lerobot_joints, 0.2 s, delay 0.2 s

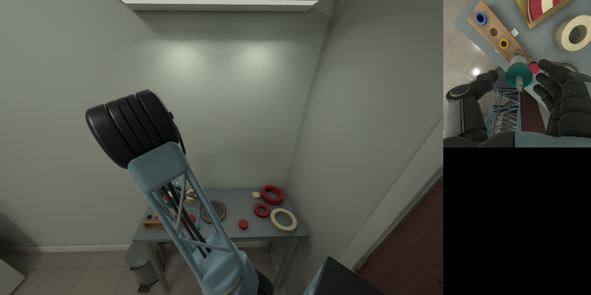R joints -22 25 -36 116 20 46 63, 621 -78 1052, 0 0 -100, 2 -100 0, 79, tips 0 -51 176, 30 50 178, 0 50 178, -30 49 178. Torso joints 543. Camera 5 139 1722, 62 -62 -48, -71 -71 0
{"j1.pos": -21.6, "j2.pos": 24.6, "j3.pos": -35.8, "j4.pos": 115.6, "j5.pos": 19.9, "j6.pos": 45.8, "j7.pos": 62.9, "grip.pos": 52, "thumb_x.pos": 0.0, "thumb_y.pos": -51.4, "thumb_z.pos": 175.8, "index_x.pos": 30.3, "index_y.pos": 49.6, "index_z.pos": 177.9, "middle_x.pos": 0.0, "middle_y.pos": 50.5, "middle_z.pos": 178.4, "ring_x.pos": -30.3, "ring_y.pos": 49.5, "ring_z.pos": 178.0, "t1.pos": 542.8}

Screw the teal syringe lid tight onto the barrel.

{"j1.pos": -12.7, "j2.pos": 22.6, "j3.pos": -25.1, "j4.pos": 115.6, "j5.pos": 13.4, "j6.pos": 45.0, "j7.pos": 24.6, "grip.pos": 52, "thumb_x.pos": 0.0, "thumb_y.pos": -51.8, "thumb_z.pos": 175.8, "index_x.pos": 30.3, "index_y.pos": 49.7, "index_z.pos": 177.9, "middle_x.pos": 0.0, "middle_y.pos": 50.6, "middle_z.pos": 178.4, "ring_x.pos": -30.3, "ring_y.pos": 49.4, "ring_z.pos": 178.0, "t1.pos": 542.9}
